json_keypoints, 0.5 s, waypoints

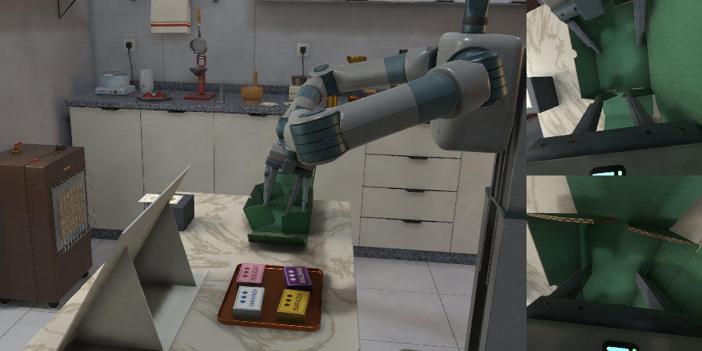R 537 -23 18, -1 31 -95, -100 -5 0, 104. L 541 113 88, 25 -13 -96, -97 -5 -25, 54. Base. Camera 341 1572 595, 16 -95 -28, -99 -17 2
{"right": {"points": [538.3, -60.3, 131.9, 598.2, -20.3, 17.8, 474.9, -26.6, 17.6]}, "left": {"points": [510.4, 128.5, 202.7, 505.0, 111.5, 78.4, 576.4, 114.8, 96.8]}, "base": [0.0, 0.0, 0.000]}

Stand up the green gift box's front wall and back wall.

{"right": {"points": [537.2, -59.9, 119.0, 596.8, -19.5, 4.8, 473.3, -26.8, 4.8]}, "left": {"points": [521.9, 127.4, 187.3, 503.3, 110.1, 67.2, 555.2, 112.5, 70.1]}, "base": [0.1, -0.1, 0.000]}
